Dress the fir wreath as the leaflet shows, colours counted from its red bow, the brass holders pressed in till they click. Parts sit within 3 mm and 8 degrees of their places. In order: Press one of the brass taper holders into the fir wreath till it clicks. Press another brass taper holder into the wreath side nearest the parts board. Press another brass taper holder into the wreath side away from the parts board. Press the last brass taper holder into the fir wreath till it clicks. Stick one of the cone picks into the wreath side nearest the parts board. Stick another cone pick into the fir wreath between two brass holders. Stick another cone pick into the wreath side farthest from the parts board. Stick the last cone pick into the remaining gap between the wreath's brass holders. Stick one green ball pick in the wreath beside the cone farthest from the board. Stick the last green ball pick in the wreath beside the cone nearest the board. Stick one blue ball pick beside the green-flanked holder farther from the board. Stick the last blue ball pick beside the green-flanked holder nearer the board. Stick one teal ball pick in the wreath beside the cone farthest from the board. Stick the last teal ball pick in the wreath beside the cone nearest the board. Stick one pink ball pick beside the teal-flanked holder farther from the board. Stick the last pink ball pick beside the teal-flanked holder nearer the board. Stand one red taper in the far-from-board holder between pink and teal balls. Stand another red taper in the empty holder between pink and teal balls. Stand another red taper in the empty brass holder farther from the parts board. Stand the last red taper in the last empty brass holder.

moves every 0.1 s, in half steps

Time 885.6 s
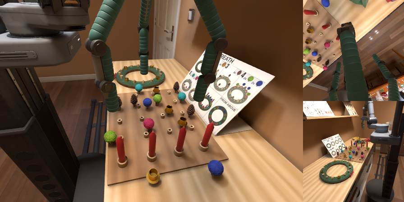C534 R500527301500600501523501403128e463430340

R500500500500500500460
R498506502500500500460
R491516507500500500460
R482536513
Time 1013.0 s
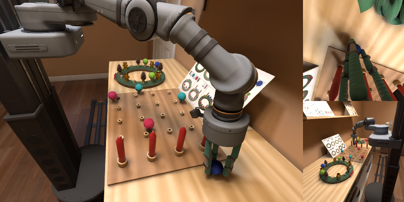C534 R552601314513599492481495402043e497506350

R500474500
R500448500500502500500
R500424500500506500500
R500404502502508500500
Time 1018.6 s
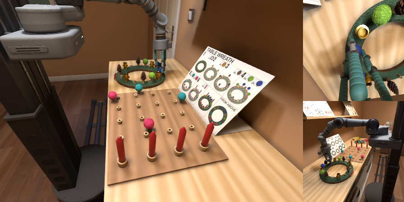C534 R517593489506599486427495432043e471488474

hold
R500502500500500500511
hold
hold
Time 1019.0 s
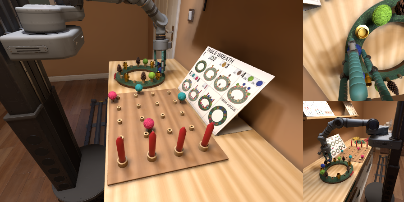C534 R517594489506599486427495432050e471488474

hold
hold
hold
R500494500
R500484502
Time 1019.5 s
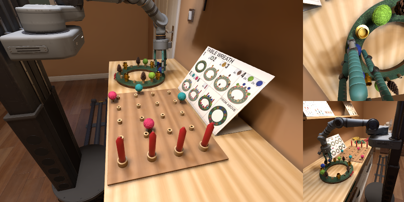C534 R517593489507599486427495432054e471487474

R497462504
R498438502502502500500
R505428481504504503506
R514438446504504503500
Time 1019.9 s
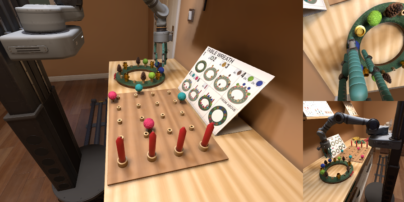C534 R517582488506599487426496433055e470478472

R525458415506506503500
R529480401
R530492397504504503500
R530496395504504503500
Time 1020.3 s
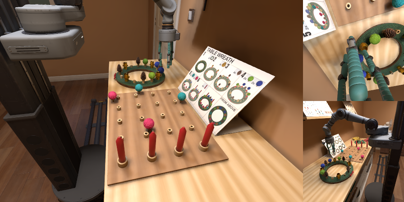C534 R523576468504599491424497435060e474470459

R530494395504506503500e524496433
R530494395504504503500e524500433
R530494397504504503500e531496432
R530496395504504501500
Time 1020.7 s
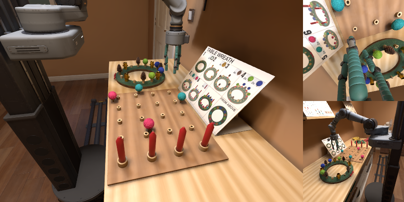C534 R530574446502600494422498437060e480469444

R530496395504504501500
R528494395504504503500
R530498397504504503500
R531512402504506501500
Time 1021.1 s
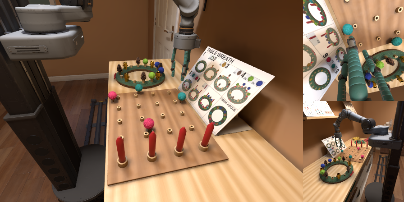C534 R538574421501600498420499440060e487469428

R525532419504506501500
R514556448504504501500
R506560477502502500500
R501546494
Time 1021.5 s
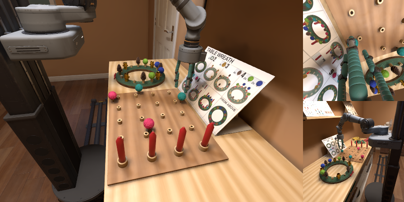C534 R541585411499600500418500442060e494477418

R500526502
hold
hold
hold
hold
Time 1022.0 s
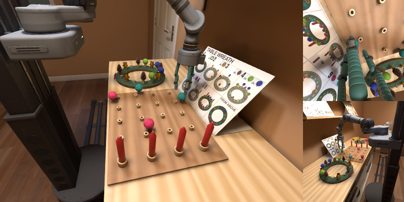C534 R541587411500600500418500442060e494479418

R502510502
R502522502
R502538502
R500550502e506544501
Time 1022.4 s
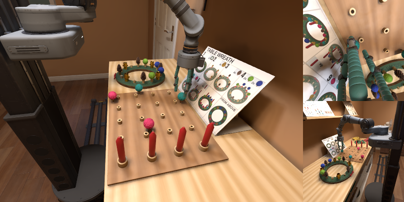C534 R542591412500600500418500442060e496482418

R500544502
R500528500
R500512500
hold
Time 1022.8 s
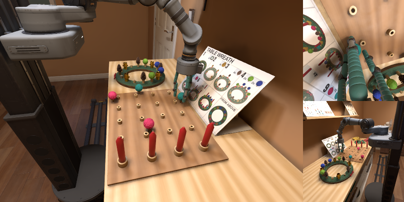C534 R542598412500600500418500442060e496488418

R500500500
R500500500500500500481
hold
hold
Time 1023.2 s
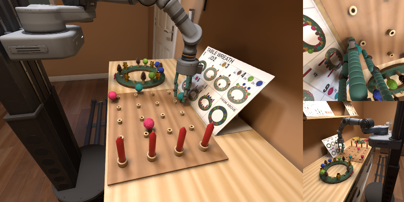C534 R542598412500600500418500442055e496488418

hold
hold
R500500500500500500495
hold
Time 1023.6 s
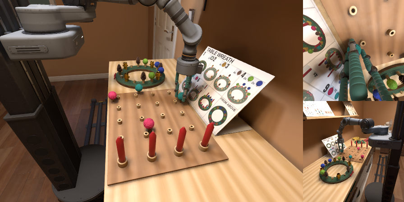C534 R542598412500600500418500442043e496488418

hold
R500498500
R500488500
R500474502
R497448504500498500500
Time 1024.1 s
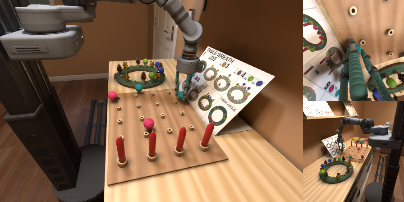C534 R542597412500600500418500442043e496486419

R493430509500496500500
R477426533500494502500
R461436559500490502500
R449458579500490502500
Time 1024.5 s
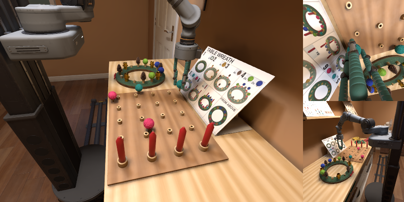C534 R538583416501600500421501439043e489473424

R442478590500492502500
R439488592500492502500
R440490590500492502500
R439490592500492502500
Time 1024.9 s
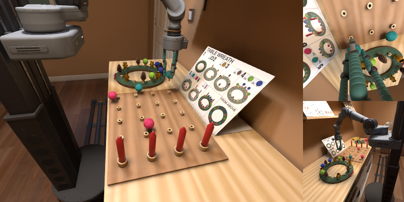C534 R524577437500600500425500434043e479466437

R440488590500492500500e446482559
R439488592502492500500
R439488592502492502500
R440490590500492502500
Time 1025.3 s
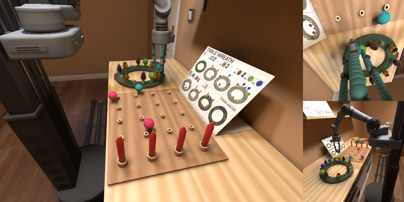C534 R510575457500600500429500429043e468462449

R442490590500492500500
R439488592500492500500
R440486590500492502500
R440488590500492502500
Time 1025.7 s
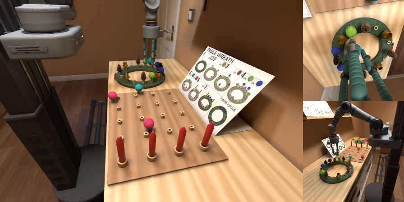C534 R497572476500600500434500425043e457458461

R440490590502492500500
R439490592502492500500
R439488592502492500500e452504547
R441488592500492500500
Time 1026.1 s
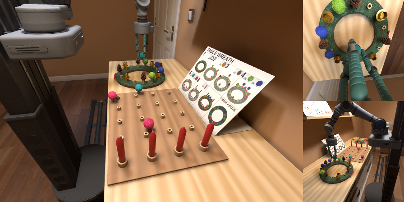C534 R483570495500600500438500421043e446457471

R440488590500492500500
R440488590500492500500
R440490590502492500500
R442500588502492500500
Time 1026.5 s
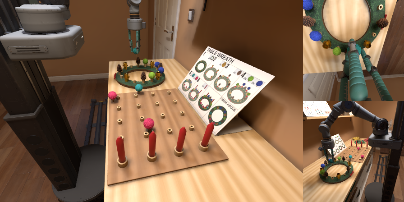C534 R470567514500600500443500418043e437459481

R444514585502492500500
R460540561502492500500
R476560535502492500500
R492556513
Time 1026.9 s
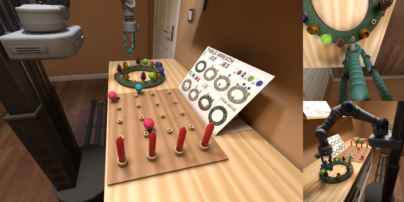C534 R460575527500600499448500415043e432466490

R500538502
R502516498
hold
hold
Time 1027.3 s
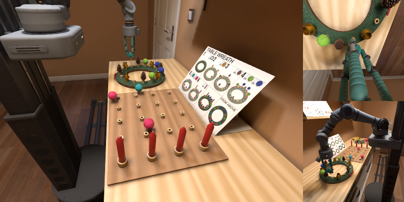C534 R460580528500600500448500414043e433469491

R498512498
R497526495
R497540493e501530504
R497546495
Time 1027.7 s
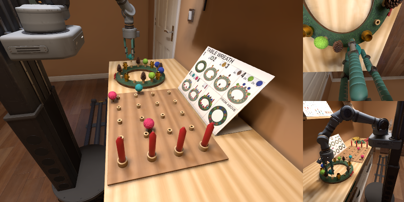C534 R460585527500600500448500414043e433473492

R498540498
R498530500
R500524500
R500520500
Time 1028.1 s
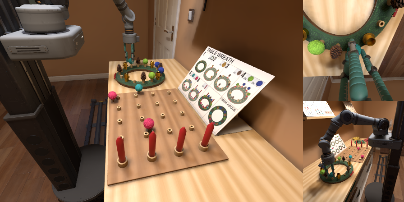C534 R460592527500600500448500414043e434478493

R500512500
hold
hold
R500502500500498500511
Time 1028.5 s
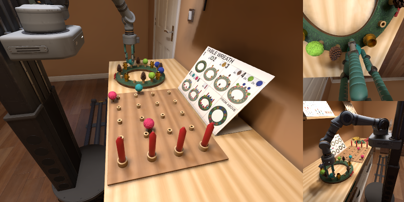C534 R460593527500600500448500414043e434479493

hold
hold
hold
hold
hold
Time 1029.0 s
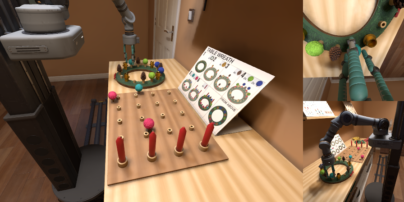C534 R460594527500600500449500414054e434479493

R500494500
R500482500
R501462496
R501438492500498500500
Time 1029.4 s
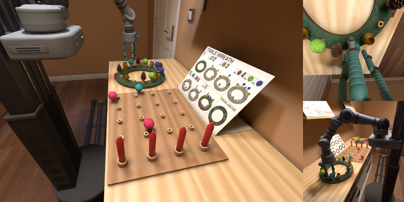C534 R460589526500600501449501414054e434476492

R507430471500494500506
R514438437498492502500
R522458410498492502500
R524480398498492502500e509460441
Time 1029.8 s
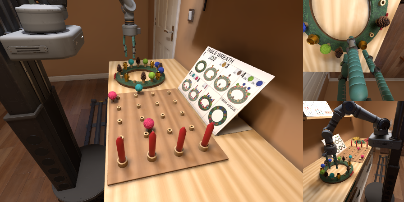C534 R463577515500600501453501411060e434462484

R525492392498492500500
R523496392498494500500
R525496391498494502500
R525496391498492502500
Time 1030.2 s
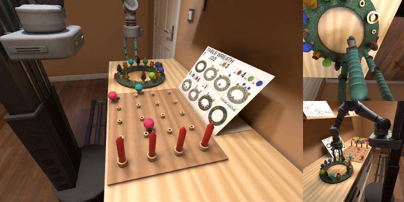C534 R468575492500600501458501409060e438456471

R525496393498492500500
R522496394498492500500
R523496392498494502500
R525494392498494502500
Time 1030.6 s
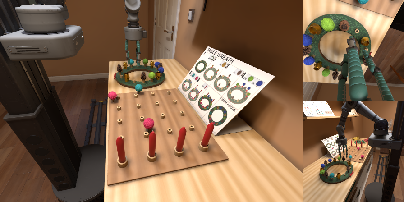C534 R474574469500600501464501407060e444451457

R525494391498494500500
R525496392498492500500
R522502394498492500500e522500435
R524510396498492502500e522510437
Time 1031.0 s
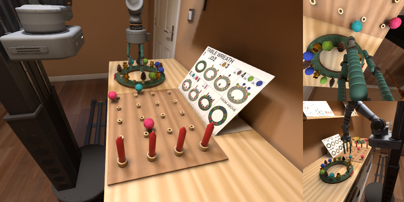C534 R480574443500600501470501405060e450449443

R519530414498492502500
R512556445498492500500
R506564475
R503548492
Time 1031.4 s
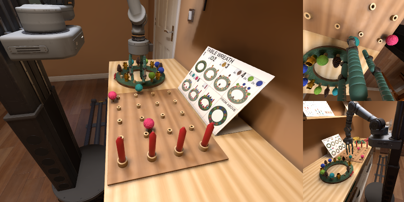C534 R483585433500600500474500403060e458457434

R500526500
hold
hold
R500500500500498500500
